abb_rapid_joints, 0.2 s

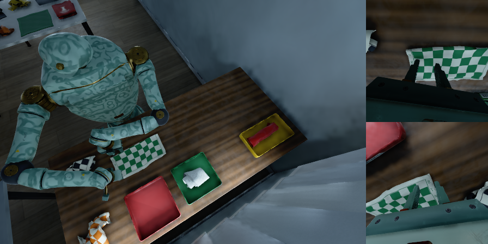R joints 100 32 -108 95 -111 90 48, 491 -149 63, -14 1 -99, -23 -97 2, 38. L joints 83 -3 -89 101 108 -118 128, 368 -89 87, 8 0 -100, 24 97 1, 38. Torso joints 256. Base. Camera 763 118 1005, -37 21 -91, 50 87 0
T_ROB_R: MoveAbsJ [100.2,31.8,-107.5,94.6,-111.4,89.6,48.0], vmax, fine, tool0;
T_ROB_R: g_MoveTo 37.8;
T_ROB_L: MoveAbsJ [82.8,-2.6,-88.6,100.5,107.9,-118.4,127.6], vmax, fine, tool0;
T_ROB_L: g_MoveTo 38.0;
Set_torso [255.5];
Set_base [0.0,0.0,0.0];

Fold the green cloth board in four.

T_ROB_R: MoveAbsJ [100.3,32.0,-108.3,96.4,-112.1,88.3,43.3], vmax, fine, tool0;
T_ROB_L: MoveAbsJ [81.6,-7.7,-90.4,95.4,104.5,-116.3,134.5], vmax, fine, tool0;
Set_base [0.1,-0.1,0.0];
